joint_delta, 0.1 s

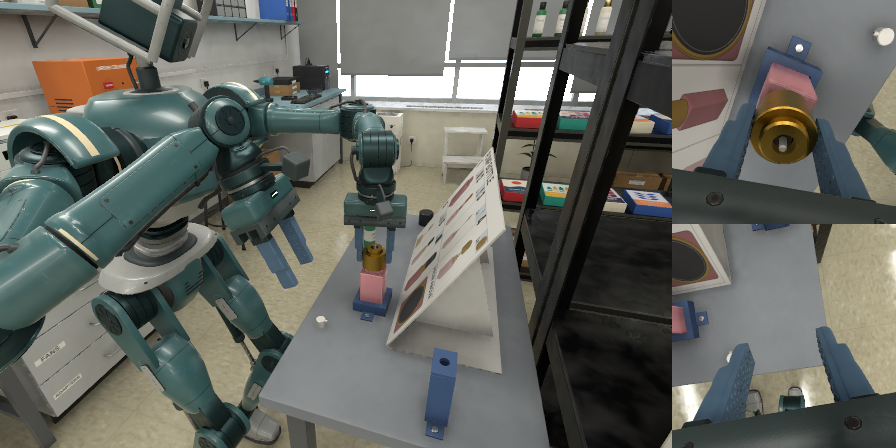R joints 78 50 -58 126 -106 103 61, 434 -187 216, 41 4 -91, 11 -99 1, 51. L joints 89 16 -87 84 -91 92 -9, 484 24 121, 0 -1 -100, -97 -22 0, 45. Torso joints 392. Base. Camera 654 -551 499, -35 81 -46, 92 39 -3

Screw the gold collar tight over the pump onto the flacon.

R500499500499500500500500 L501499495499499500225490 B500500500
